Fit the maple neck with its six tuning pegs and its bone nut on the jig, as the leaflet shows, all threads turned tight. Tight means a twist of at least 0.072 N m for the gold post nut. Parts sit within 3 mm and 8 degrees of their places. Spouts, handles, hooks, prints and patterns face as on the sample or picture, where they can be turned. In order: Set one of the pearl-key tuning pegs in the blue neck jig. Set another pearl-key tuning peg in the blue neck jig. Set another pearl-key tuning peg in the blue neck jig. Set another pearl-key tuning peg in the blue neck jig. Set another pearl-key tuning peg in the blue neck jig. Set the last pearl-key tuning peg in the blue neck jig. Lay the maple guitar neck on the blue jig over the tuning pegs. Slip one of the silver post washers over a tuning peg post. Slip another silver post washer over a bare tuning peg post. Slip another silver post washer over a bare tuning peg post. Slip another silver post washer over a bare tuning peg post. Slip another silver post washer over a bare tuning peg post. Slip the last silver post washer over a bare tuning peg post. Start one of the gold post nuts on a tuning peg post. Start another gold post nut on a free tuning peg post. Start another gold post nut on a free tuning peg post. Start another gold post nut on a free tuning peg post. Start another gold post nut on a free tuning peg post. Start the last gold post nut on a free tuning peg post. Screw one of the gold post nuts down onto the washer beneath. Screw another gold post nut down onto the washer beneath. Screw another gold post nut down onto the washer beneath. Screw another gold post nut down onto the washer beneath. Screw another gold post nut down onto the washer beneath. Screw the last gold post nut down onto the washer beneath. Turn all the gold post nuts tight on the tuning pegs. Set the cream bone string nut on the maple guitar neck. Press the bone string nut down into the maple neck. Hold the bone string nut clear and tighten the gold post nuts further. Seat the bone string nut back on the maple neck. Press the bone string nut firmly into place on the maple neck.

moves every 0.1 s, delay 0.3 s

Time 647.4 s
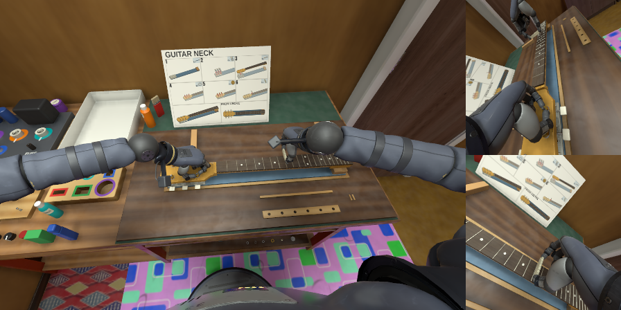C553 R544629346500600500494500600024t516520624i516572625m506545563r490543556l478542551e620574287 L471644337502600502409503458003t522466607i518443609m506455563r490457556l478459551e385571285 E491554

L501502497500498500500t500501500i500501500
L501502498499497500500t500502500i500499500
L501501498499497500500t501503500i500497500
L501495498t500504500i499496499
L499489500t499505500i499493499m500501503r500501502l500501501
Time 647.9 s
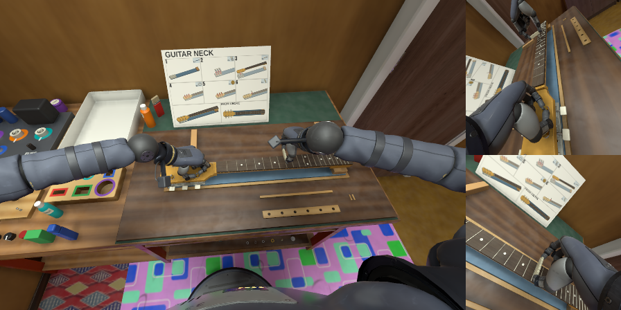C553 R544628346499600500494500600024t516520624i516572625m506545563r490543556l478542551e620574287 L471644337502600502410503456004t522467607i518443609m506455563r490457556l478458550e385571284 E491554

L493490504500506501500t497501500i500495499m500501506r501503504l500501503
L486496506500513501500t497499500r500502506l501503504
L479499510500520500500t497498500m500500506r500501504l501501506
L474501512500524500500i500501500m500500505l501501503e502511498
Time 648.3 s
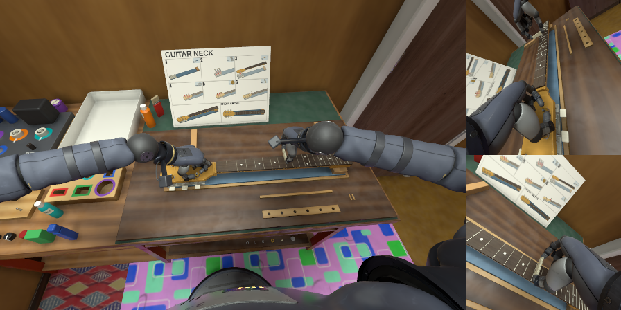C553 R544628347499600500494500600024t516520624i516572625m506545563r490543556l478542551e620574288 L470641337502600501410502457012t521472607i518435608m506456566r490459558l478459552e384570285 E491554

L472501513500528500500m500501505r500500502l500500502e507514502
L469501514500532500500t499500500r500500502l500500502
L470501515500531499500r500500502
L478503511500523499500r500500502
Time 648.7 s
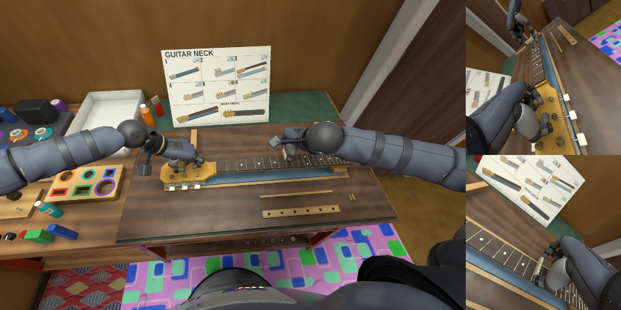C553 R544628347499600500494500600024t516520624i516572625m506545563r490543556l478542551e620574288 L461640341501600500401501484010t518470607i518435608m506456572r490460562l479461556e385572284 E491554

L487506506500514500500r500500502l501500502
L494511502r500500502
L498512500500502501500t500495500i500505500
L500508500
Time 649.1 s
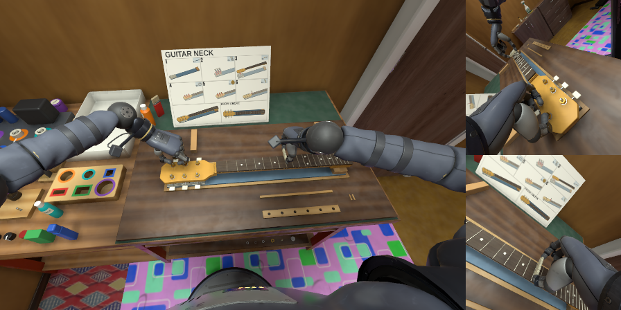C553 R544628346500600500494500600024t516520624i516572625m506545563r490543556l478542551e620574287 L450641346503600499402503522009t518470607i518436608m507457574r490460564l478461558e391575289 E491554

L500503500501501500500i501505500
Lt500499500i501505500
Lt500503500i501505500
Lt501496496i501506496m500500499r500500499l500500499
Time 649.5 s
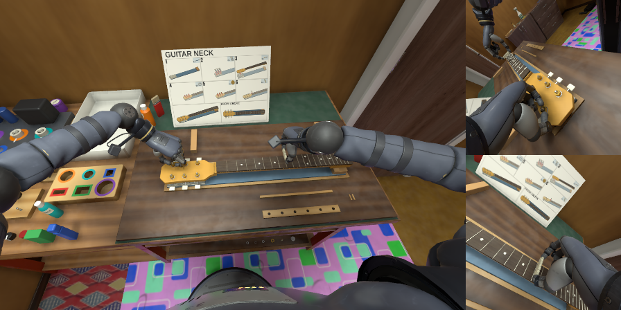C553 R544628347500600500494500600024t516520624i516572625m506545563r490543556l478542551e620574288 L449644347502600500403502526003t518466607i518440608m507457574r490460566l479461560e392576289 E491554

Lt501486492i502513491m500500497r500500497l500500497
Lt502478486i504518485
Lt502479487i503519485m500500497r500500497l501500497
Lt502477486i501521485m500500497r500500497l501499497
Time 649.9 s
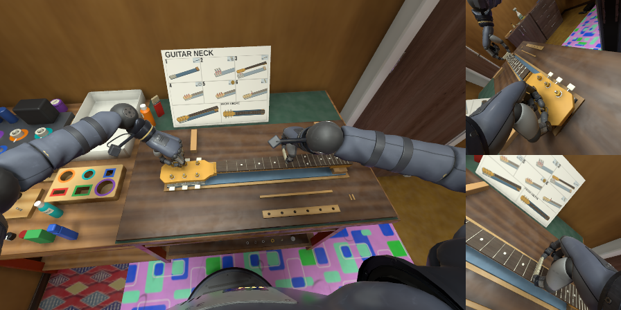C553 R544628347499600500494500600024t516520624i516572625m506545563r490543556l478542551e620574288 L449644347502600500403502526002t518467606i519443608m507457574r490460565l479461559e392576289 E491554

L500501500500502500500i504522485m500500497
L500502501500506500500m500500497r500500497l500500498
L501502501500511500500i505522483m500500497l500500498
L501502500500517500500m500500497r500499497l500500498
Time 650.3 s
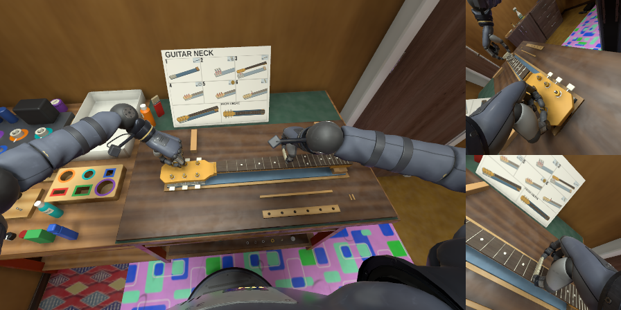C553 R544628347500600500494500600024t516520624i516572625m506545563r490543556l478542551e620574288 L449644347502600500404502527001t517465606i519443608m507457569r490460561l479460555e392576290 E491554

L501502500500521500500e519497517
L501502500500523500500t503477485m500499497r500499498l500499498
L500502499500523500500
L500502499499523500500
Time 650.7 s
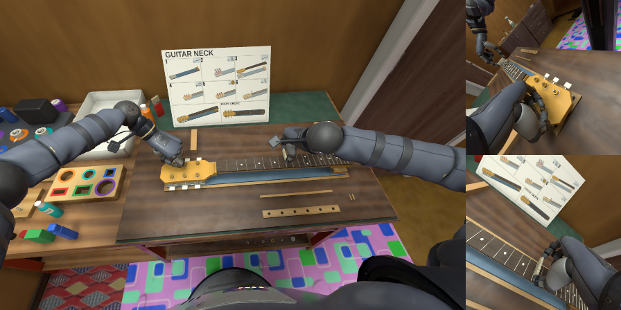C553 R544628347500600500494500600024t516520624i516572625m506545563r490543556l478542551e620574288 L450644347502600500410502544001t518466607i518443609m507457566r490459558l479460553e398575294 E491554

L500503499499522500500m500499499r499499499l500499499
L499502499500517500500
L499502498500512500500
hold
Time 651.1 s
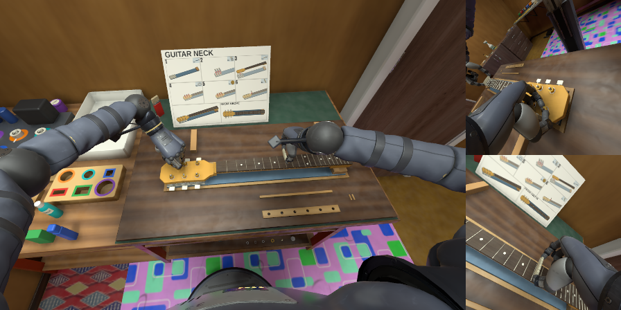C553 R544628347499600500494500600024t516520624i516572625m506545563r490543556l478542551e620574287 L450644347502600498432503573002t522466607i518442609m507455563r490459557l478459551e407575299 E491554

hold
L499502499500499501500t499480488i505520485r500499500
L498502499500498501500t499491496i502509495
L498502499500497500500t500501500i500499500r500501500
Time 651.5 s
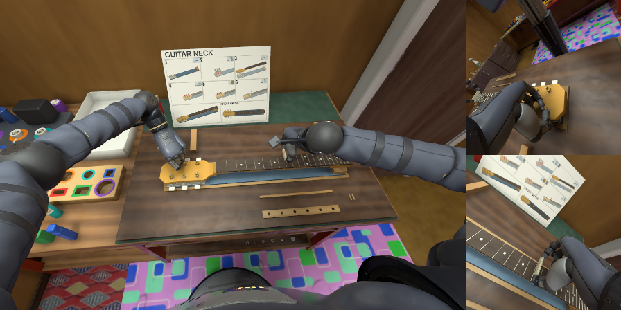C553 R544628346499600500494500600024t516520624i516572625m506545563r490543556l478542551e619574287 L450644346502600498439503580002t522466607i518442609m507455563r490458556l478458551e409575300 E491554

L498502499500496500500t500502500i500498500r500501500
L499497499t501504501i500497500
L503491500500498500500t500505500i499496500
L514490502500493499500t498503499i499494499m500501504r500500503l500501503e497494501
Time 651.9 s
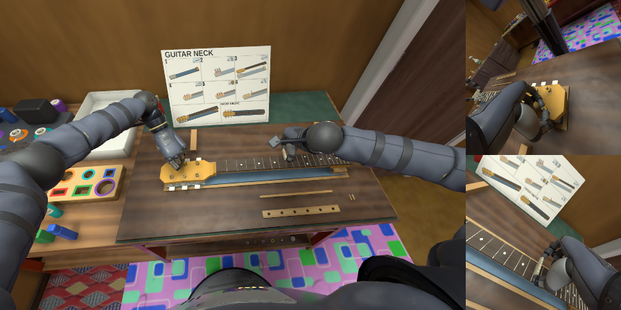C553 R544628347499600500494500600024t516520624i516572625m506545563r490543556l478542551e619574288 L449644346501600499436502577004t522467607i518441609m507455563r490458556l478458551e408575300 E491554

L525494502500487500500t497501499i500496499m500502507r500501503e499496501
L533497503500483500500t497500499i500498499m500502507r500501507l501502506
L536500503500482500500t498500500m500500506l501501504
L533504503500483499500t498500500m500500505l500500503
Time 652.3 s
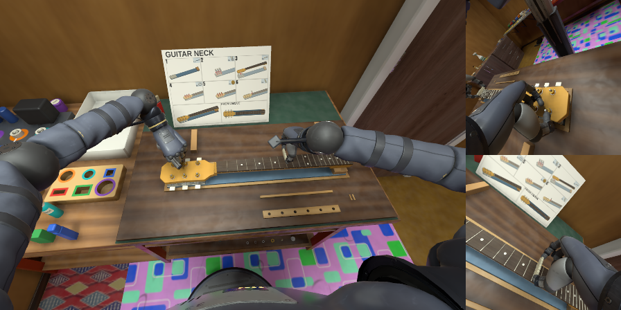C553 R544628347500600500494500600024t516520624i516572625m506545563r490543556l478542551e620574288 L454640347502600499431502572010t521471607i518436608m507456565r490459558l478459552e407573300 E491554

L527506503500486499500r500500502l500500502
L516510502500491500500r500500502
L506511500t499496500i500504500r500500502l501501502
L501509499501500500500t500495500i501505500
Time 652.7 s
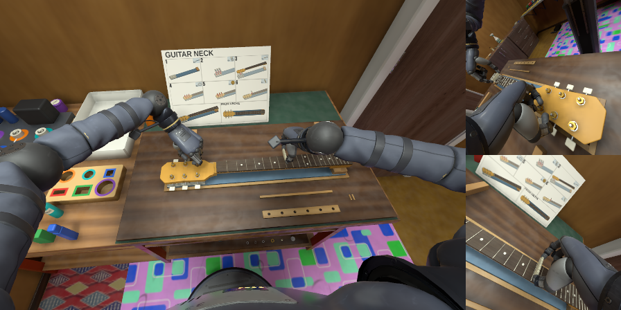C553 R544629347499600500494500600024t516520624i516572625m506545563r490543556l478542551e620574288 L468641348502600499415502552010t518471606i518435608m507457573r490460564l478460557e409576300 E491554

Li501505500
L499502500500501499500t500499500i500505500
Lt500503500i500505500
Li500503500
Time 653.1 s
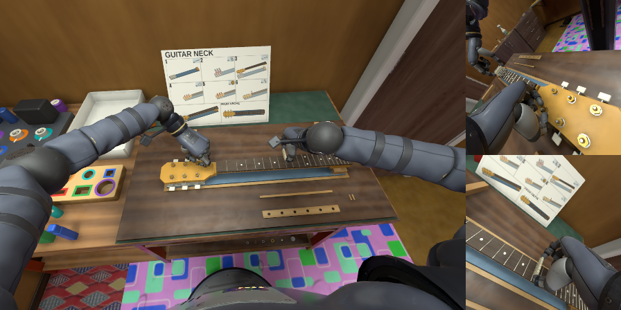C553 R544629347499600500494500600024t516520624i516572625m506545563r490543556l478542551e620574288 L471644348502600499412502548004t517467606i518439608m507457574r490460566l479461559e410578300 E491554

Lt501493497i502507496m500500499r500500499l500499499
Lt502483492i503514490m500500497r500500497l500500498
Lt503478487i504519485l501500497
Lm500500497r500500497l501499497
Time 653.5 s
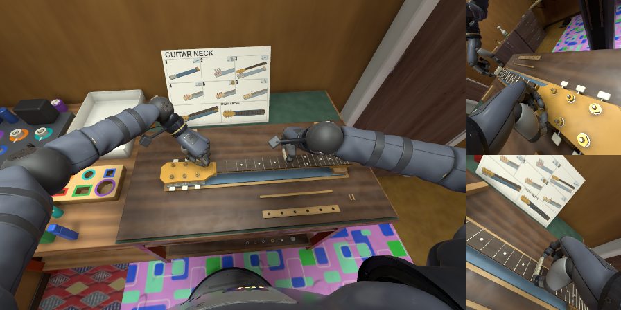C553 R544629347499600500494500600024t516520624i516572625m506545563r490543556l478542551e620574288 L471644348503600499413503549004t517469606i518443608m507457574r490460566l479461559e410578300 E491554

L500501500500501500500t503478486i504522484m500500497r500500497l501499497
L500501500500505500500m500500497
L500501500500510500500m500500497r500500497l500500498
L500501500500516500500e516495509
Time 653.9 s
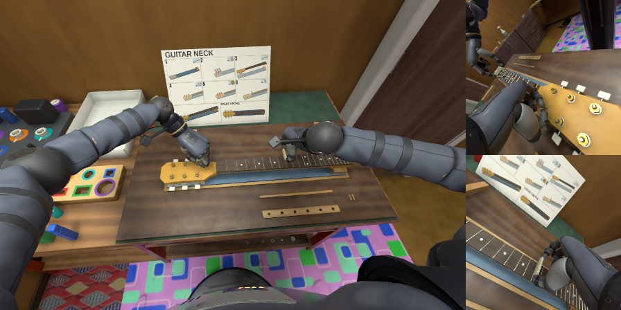C553 R544629347499600500494500600024t516520624i516572625m506545563r490543556l478542551e620574288 L471644348503600499413503549001t518466606i519443608m507457570r490460562l479460556e410578300 E491554

L500502499500521500500i505522483m500500497r500499497l500500498
L500502499500523500500
L500502499500524500500
L500502499500524500500m500499498r500499498l500499499
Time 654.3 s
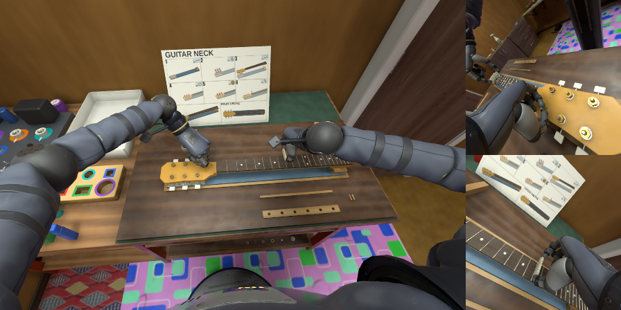C553 R544628347500600500494500600024t516520624i516572625m506545563r490543556l478542551e620574288 L471644348502600499423503564001t519465606i519443609m507457567r490460559l479460553e417576303 E491554

L499502499500523501500
L499502499500519501500
L499502499500514500500t499478485m500499499r499499499l500499499
hold
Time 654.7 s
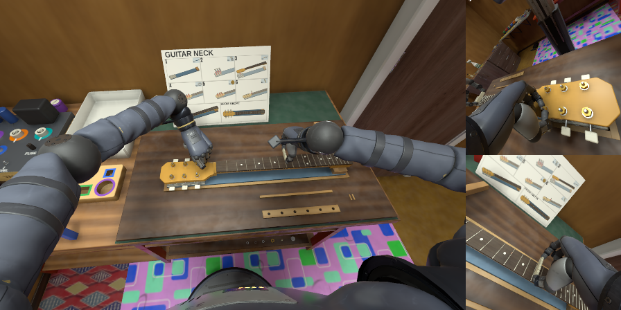C553 R544628347499600500494500600024t516520624i516572625m506545563r490543556l478542551e620574288 L471644348502600498453502588002t521466606i518442609m507456563r490458556l478459552e428575306 E491554

L498502499500503500500
hold
hold
L498502499500498500500t498483490i504518487
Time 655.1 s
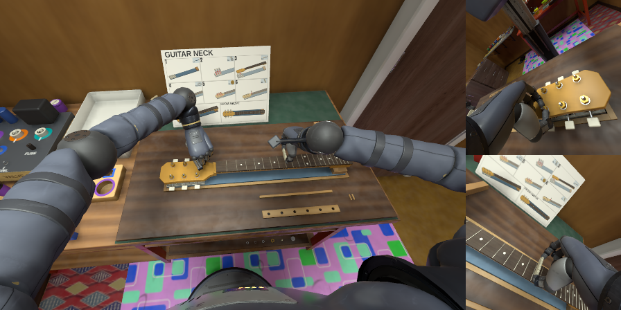C553 R544628347499600500494500600024t516520624i516572625m506545563r490543556l478542551e619574288 L471644348501600498464502593002t522466607i518442609m507455563r490457556l478458551e432575307 E491554

L498502499500497500500t499494497i502507496
L498502499500497500500t500501500i500499500
L498501500500496500500t500502500i499498500
L496497500500496500500t501504501i499496500e491495500
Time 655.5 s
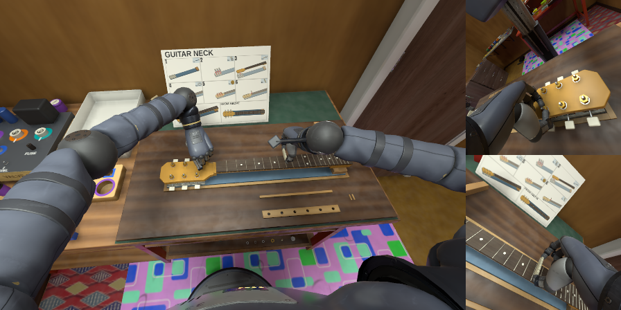C553 R544628347499600500494500600024t516520624i516572625m506545563r490543556l478542551e619574287 L471644348501600498463502593002t522466607i518442609m507455563r489457556l478458551e431575307 E491554

L493493500500496500500t501505501i500496500
L481494499500492500500t498503500i499495499m500501505r500500503l501502504
L473499497500489499500t497501499i500497499m500501506r500501503l500501503
L476505497500490499500t497500499m500500506r500502507l501502506
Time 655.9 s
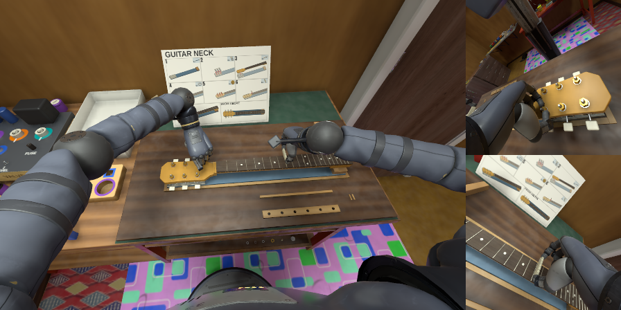C553 R544628347499600500494500600024t516520624i516572625m506545563r490543556l478542551e620574288 L470643348501600498459502591007t522469607i518439609m507455563r489457556l478458551e428573307 E491554

L487509499500495500500t497495500i501505500m499500508r500502508l501501506
L496508500t498495500l501501505
Li501505500
L501502500t500498500i501506500m500500501
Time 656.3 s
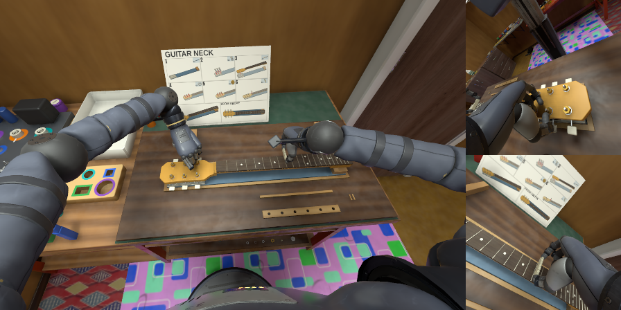C553 R544628347500600500494500600024t516520624i516572625m506545563r490543556l478542551e620574288 L461643347502600498447503585010t519471606i518436608m507456569r490459561l478460556e418574304 E491554

Lt500503500
Lt500499498i500504497
L500501500t501489493i502511492m500500497r500500498l500500498
Lt502480489i503518487r500500497l501500497
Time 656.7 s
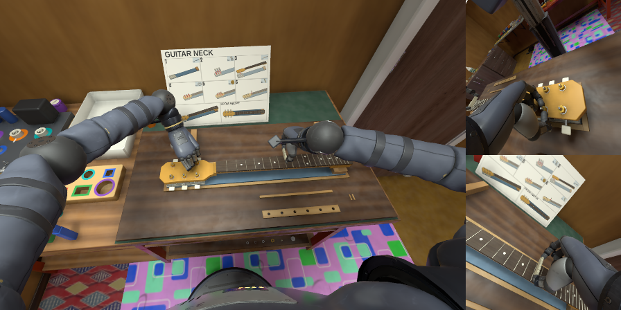C553 R544628347499600500494500600024t516520624i516572625m506545563r490543556l478542551e620574288 L460644347501600498447502585003t518467607i519442609m506456574r490460566l479461560e418575304 E491554

Lt503479487i504520485m500500497
Lt502478487i503522485m500500497r500500497l501499497
L500501500500501500500i504522484m500500497r500500497
L500501501500504500500m500500497l500500498
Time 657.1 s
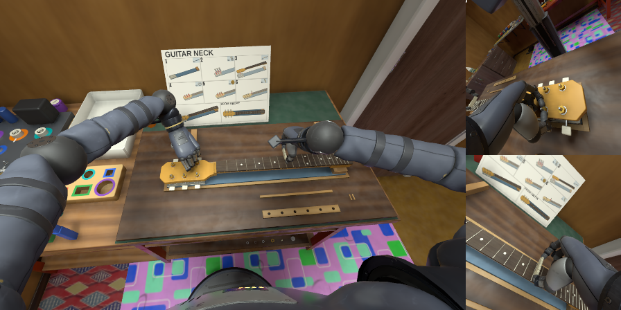C553 R544628347499600500494500600024t516520624i516572625m506545563r490543556l478542551e620574287 L460644347501600498447502585001t518466606i520443608m506456571r490460563l479461557e418575304 E491554

L500502501500509500500t504478485i505522483m500500497r500499497l500500498
L500502500500514500500
L500502500500518500500m500500497r500499497l500499498
L500502500500519500500
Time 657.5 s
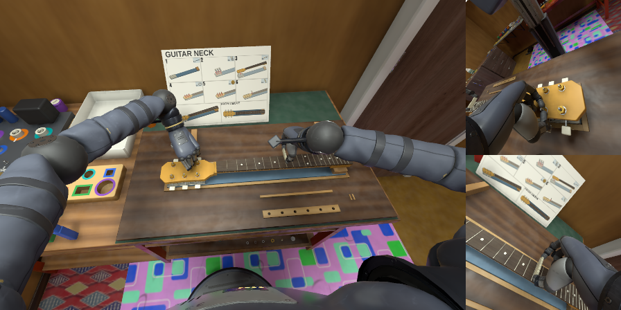C553 R544628347500600500494500600024t516520624i516572625m506545563r490543556l478542551e620574288 L460644347501600498450502587001t517466606i519443609m506456568r490460561l479460555e420574305 E491554

L500502500500520500500m500500497r500499498l500499498
L499502500500520500500e516494506
L499502500500520500500
L499502500499520500500t499478485m500499499r500499499l500499499
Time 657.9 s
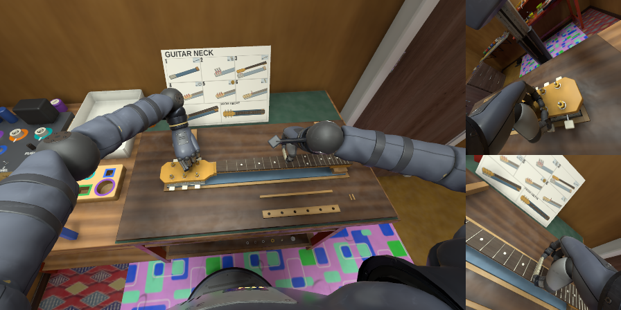C553 R544628347499600500494500600024t516520624i516572625m506545563r490543556l478542551e620574288 L460644347501600498474502597002t520466606i518443609m506456565r490459558l478459552e426574307 E491554

L498502500499519500500
L498502500500516500500
L498502500500512500500
L498502500500507500500
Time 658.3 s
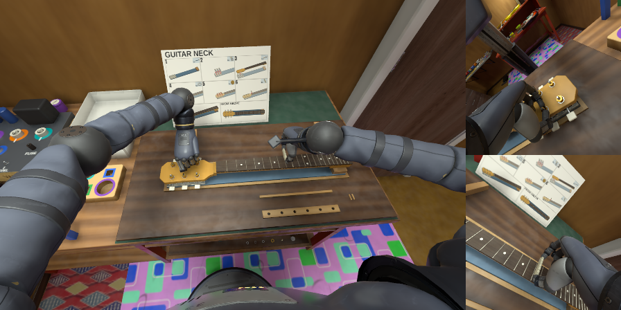C553 R544628347499600500494500600024t516520624i516572625m506545563r490543556l478542551e619574288 L460644347500600497503503600002t522466606i518443609m506455563r490458556l478458551e432572308 E491554

Li506523481r500499500
hold
hold
L498502500500499500500t498488494i503513492
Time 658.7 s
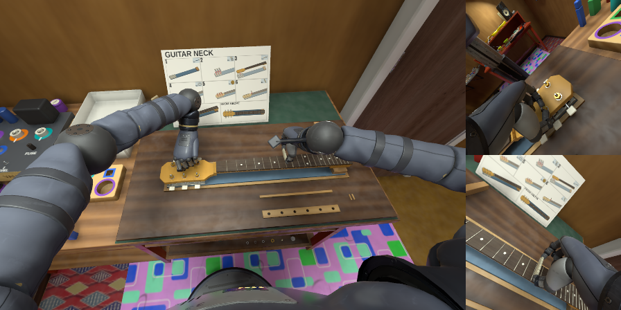C553 R544628347499600500494500600024t516520624i516572625m506545563r490543556l478542551e620574288 L460644347500600498517502598002t522466607i518443609m506455562r490457556l478458551e432572308 E491554

L498502501500497500500t500499500i500501500r500501500
L499502501500496500500t500502500i500499500
L499501501500497500500t501503500i500497500
L499495500500498500500t501505501i500496499
L499489499500497500500t499505500i499493499m500501503r500501502l500501501
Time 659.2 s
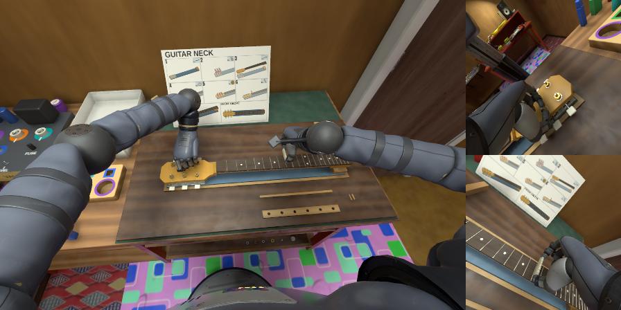C553 R544628347499600500494500600024t516520624i516572625m506545563r490543556l478542551e620574288 L460644347500600498514502599003t522466607i518441610m506455562r490458556l478458551e432572308 E491554

L500488497500490500500t497502500i499495499m500501507r500503503l501502505
L501491494499480500500t496500499i499498499m500502507r500501506l501501504
L500495490500467500500i500501499m500500506r500501504l500500504e467499493
L500499487500458500500m500500505r500500503l500501504
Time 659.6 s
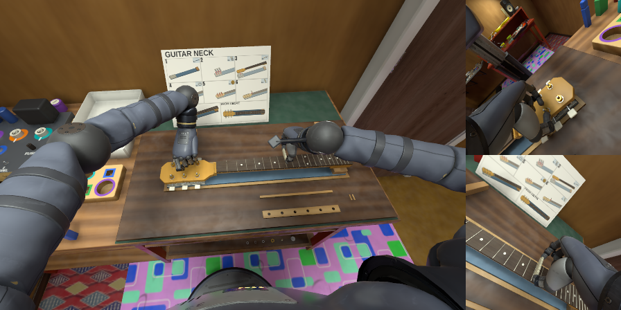C553 R544628347499600500494500600024t516520624i516572625m506545563r490543556l478542551e620574288 L460639346500600498502502600011t520471607i517435608m506456567r490460559l478460553e428570308 E491554

L500501486500454499500r500500502
L501502486500453499500t499500500r500500502l501501503
L501501486500454499500m500500501r500500502e449504470
L501502487500457499500r500500502
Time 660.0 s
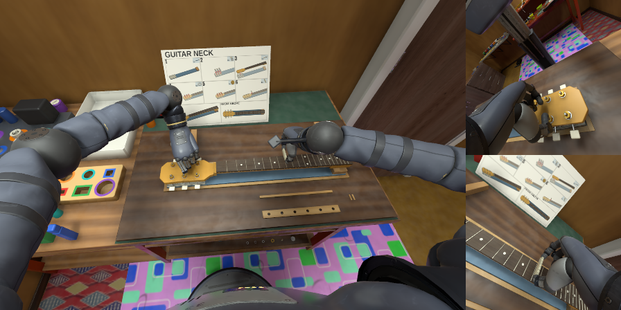C553 R544628347499600500494500600024t516520624i516572625m506545563r490543556l478542551e620574287 L460639341501600499445502583010t518471606i518435608m506457573r490460563l478461558e412572302 E491554

L501506490500467499500r500500502
L501511493500478499500
L501514496500489500500
L500514499t500496500i500504500
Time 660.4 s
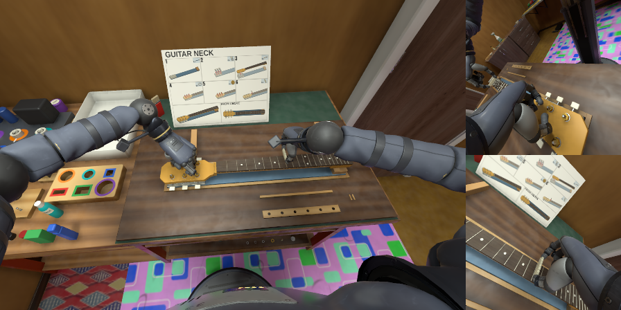C553 R544628347499600500494500600024t516520624i516572625m506545563r490543556l478542551e620574288 L461640336502600499409502542010t517471606i518435608m506457574r490460565l479461559e393574291 E491554

L501509500t500495500i501505500
L500504500500501499500i501505500
Li501505500
Lt500503500i500505500
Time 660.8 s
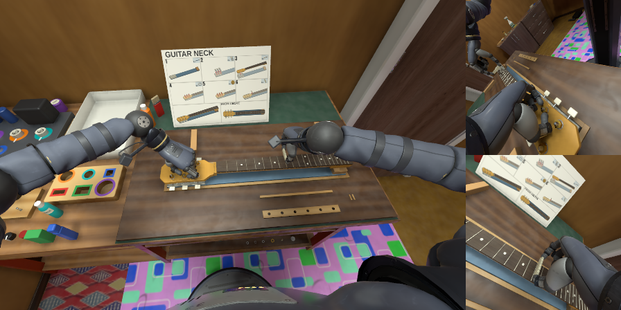C553 R544628347499600500494500600024t516520624i516572625m506545563r490543556l478542551e620574287 L461644335502600499407502536005t517468606i518438608m506457574r490460566l479461559e392576289 E491554

Lt500503500i500501500
Lt501493496i501508495m500500499r500500499l500500499
Lt502483492i503515490m500500497r500500497l500500497
Lt503478487i505520485m500500497
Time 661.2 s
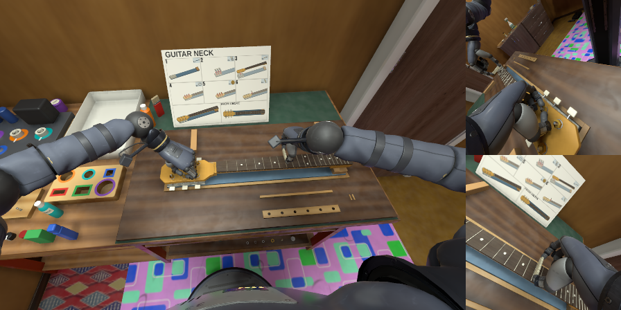C553 R544628347499600500494500600024t516520624i516572625m506545563r490543556l478542551e620574288 L461644336503600499407503537004t517469606i518442609m506457574r490460566l479461559e392577289 E491554

Lt503480488m500500497r500500497l501499497
L500501499500501501500t503478487i505522484m500500497r500500497l501499498
L500502500500504500500m500500497l501499498
L500502500500508500500m500500497r500500497l500500498
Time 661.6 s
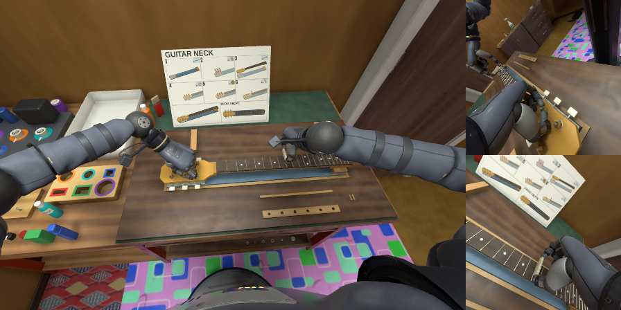C553 R544628347499600500494500600024t516520624i516572625m506545563r490543556l478542551e620574288 L461644336503600499407503537001t518465606i518442608m506457570r491460563l479461556e392577289 E491554

L500502499500513500500m500500497l500500498
L500502499500518500500t502479486m500500497r499499497l500500498e514497513
L500502499500519500500
L500502499500520500500m500499498l500499498
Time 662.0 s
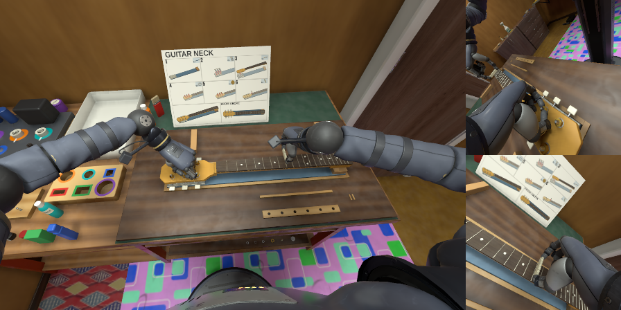C553 R544628347499600500494500600024t516520624i516572625m506545563r490543556l478542551e620574288 L461644336502600499412502547000t519465606i518442609m506457566r491460559l479460554e394577291 E491554

L500502498500520500500
L499502498500520500500r500499499l500499499
L499503498499520500500t499478485i505523482m500499499
L499503498499519500500
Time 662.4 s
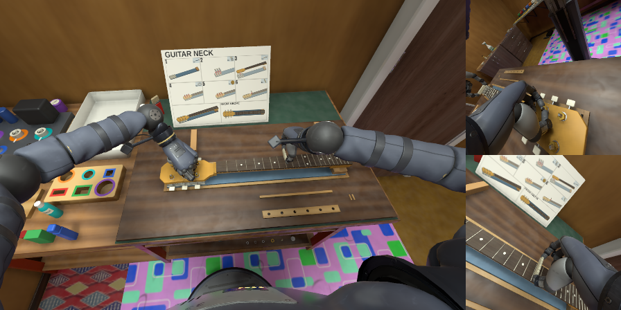C553 R544628347499600500494500600024t516520624i516572625m506545563r490543556l478542551e619574287 L461644336502600499431502572002t521466607i518442609m506456564r490459557l478459551e401576296 E491554

L498503498500516501500r500498499
L498502498500512501500
L498502498500507500500
hold
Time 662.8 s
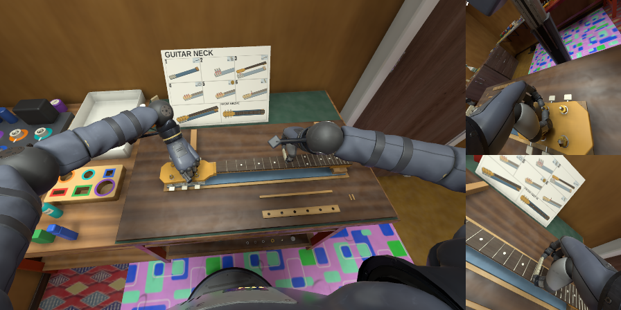C553 R544628347499600500494500600024t516520624i516572625m506545563r490543556l478542551e619574287 L461644335501600498451502587002t521466607i518442609m506455563r490458556l478458551e407576299 E491554

hold
R494501499 L497502499500498500500t499483490i504518487
R487502498 L497502499500495500500t499494497i501507496e494497498
R476503497 L498502499500493500500t500501500i500499500
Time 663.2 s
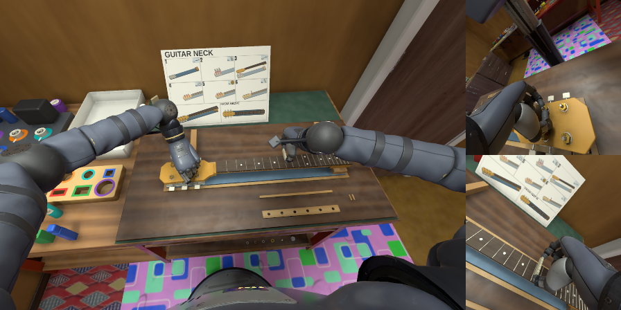C553 R544628346499600500494500600024t516520624i516572625m506545563r490543556l478542551e619574287 L461644335502600498454503589002t521466607i518442609m506455563r490457556l478458551e408575300 E491554

R465504497 L498502499500493500500t501502500i500498500
R454506497e465520527 Lt501504500i500496500
R447507496 L499501499500498500500t500505501i499496499
R444507495 L500496500t498504500i499495499m500501505r500502504l500502504
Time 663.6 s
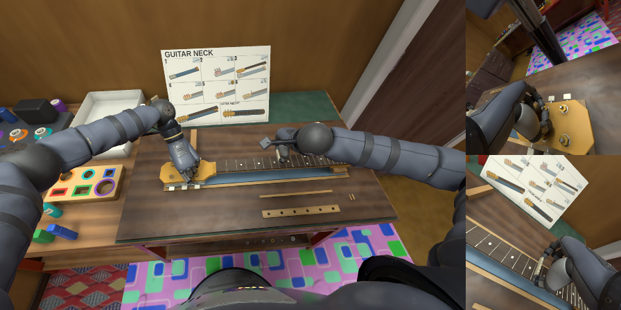C553 R535629346499600500494500600024t516520624i516572625m506545563r490543556l478542551e613579293 L461644335501600498447502584004t521467607i518441609m506455563r490457556l478458551e406575299 E491554

R445508494 L500490500t497501500m500500506r500501503l500501503
R445507495e448517521 L498483499500497500500i500499500m500500506r500502506l501502506
R446507495e448513518 L493479497500491500500t498503500i500496500m500500506r500500504
R451505496500500500500e453510513 L486475495501483500500t498511500i499488499m500501505r500500504l501501504
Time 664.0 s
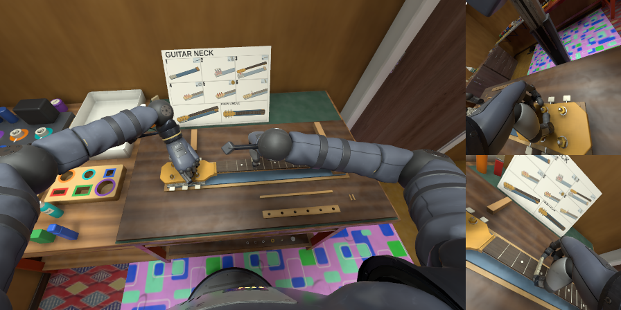C553 R511632344500600500494500600024t516520624i516572625m506545563r490543556l478542551e593590305 L461642335501600498445502584011t520472607i517435608m506456567r490458559l478460554e405574299 E491554

R459505496e461508508 L480473492501475500500t496515505i498483505r500500502l500500502
R472504497e473504505 L474472489500468500500t497513505m500500502r500500502
R484503498 L471474488500463500500m500500501l500500501
R494501499 L469481487500460500500t499503502r500501502
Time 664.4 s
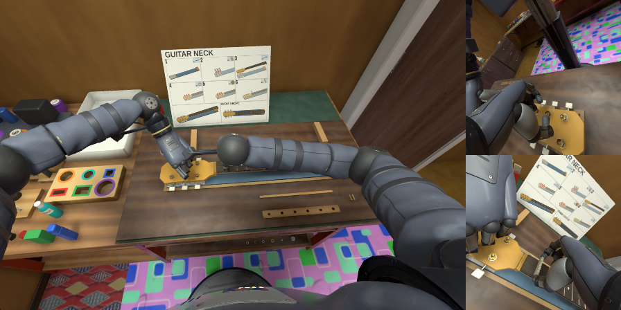C553 R491634343500600500494500600024t516520624i516572625m506545563r490543556l478542551e573594311 L456631333501600499427501568026t517481608i516424609m506456573r490459564l479461558e393569292 E491554

L469489487500459500500e460488448
L469495487500459500500e466485448
L468499487500459500500t501500500
R500501500 L468501487499459500500
